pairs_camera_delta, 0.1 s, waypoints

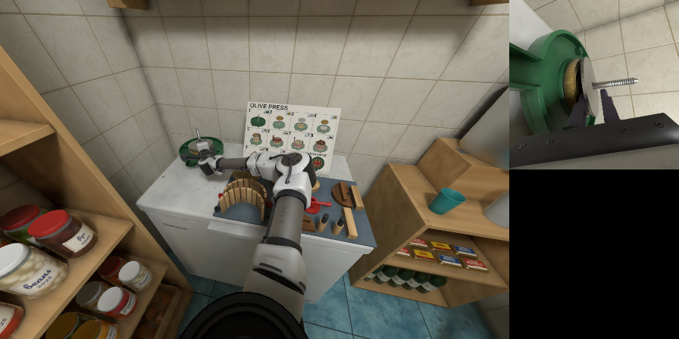R -261 -113 843, -37 -43 82, -8 -87 -49, 24. Base. Head -8 41. Camera 549, 0 -76 -65

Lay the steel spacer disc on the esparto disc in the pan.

position x=+10 y=-2 z=-28 rotation rx=+0.2 ry=-0.2 rz=-0.4 grip=-1 | base forward=-1 left=+0 turn_left=+0.0
